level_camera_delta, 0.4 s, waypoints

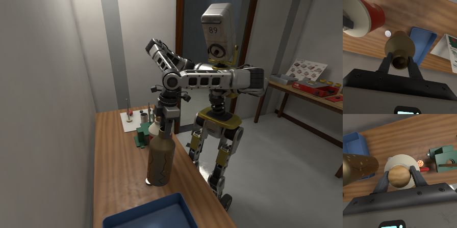R -54 433 729, -39 91 -14, -35 0 94, 56. L -24 380 546, -12 99 -4, 37 1 -93, 41. Base. Camera 753, 0 48 88, 100 -1 0

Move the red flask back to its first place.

R411495520499501501490 L496454432492499518490 B500500500
